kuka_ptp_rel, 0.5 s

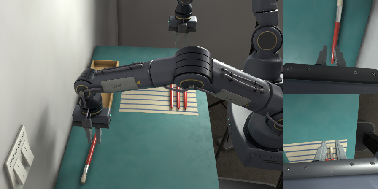R joints 9 13 1 114 -26 52 -88, 384 -295 982, 0 0 -100, -100 -9 0, 22. L joints 8 55 10 59 -30 69 -78, 621 259 925, -1 -1 -100, 100 5 -1, 18. Torso joints 542. Base. Camera 350 1096 1783, 11 -78 -61, -99 -15 1

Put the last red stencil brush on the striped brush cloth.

L: PTP_REL {A1 1.62, A2 2.36, A3 -0.02, A4 -4.68, A5 -0.02, A6 1.22, A7 -3.46}
